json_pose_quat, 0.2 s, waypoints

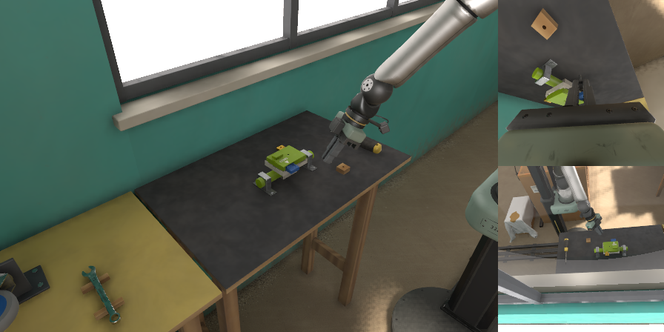R 296 -427 954, 40 -26 -88, 56 83 1, 8. Camera 975 65 1513, -51 -64 -58, -77 64 -3
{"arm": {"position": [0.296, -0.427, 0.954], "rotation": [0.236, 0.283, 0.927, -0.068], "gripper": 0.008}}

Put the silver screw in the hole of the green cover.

{"arm": {"position": [0.305, -0.446, 0.961], "rotation": [0.313, 0.238, 0.916, -0.077], "gripper": 0.000}}
